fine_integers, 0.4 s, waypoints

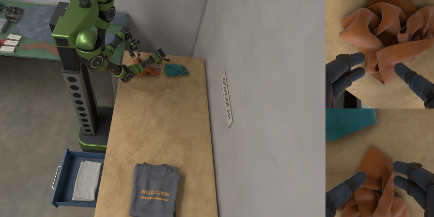R 504 257 897, 1 2 -100, -11 -99 -2, 36, tips 0 -27 145, 12 26 146, -12 26 146. L 292 341 914, 22 -18 -96, 74 -61 28, 40, tips 0 29 145, 12 -28 147, -12 -28 146. Base. Camera 425 -1239 2432, 7 57 -82, 99 3 10
50384,25669,89734,-31127,1743,-174,3617,0,-2689,14467,1152,2649,14589,-1151,2628,14591,29212,34135,91443,26054,12202,1787,4019,0,2898,14535,1151,-2835,14658,-1152,-2827,14634,0,0,0

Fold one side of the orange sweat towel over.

50794,26592,85038,-29651,-5780,-1245,3573,0,-2688,14575,1152,2564,14633,-1151,2644,14634,29673,31836,87816,24679,12988,2597,4041,0,2891,14539,1151,-2815,14625,-1152,-2819,14640,-4,-8,0
